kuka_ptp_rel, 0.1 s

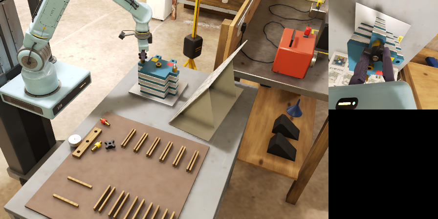R joints -21 25 16 107 -25 57 -5, 454 259 179, 0 0 -100, -52 85 0, 28. Torso joints 541. Base. Camera 1027 -870 962, -28 69 -66, 91 40 4

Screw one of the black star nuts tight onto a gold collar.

PTP_REL {A1 -1.91, A2 0.12, A3 -2.66, A4 -0.51, A5 1.39, A6 0.18, A7 9.48}
GRIP(0.0)
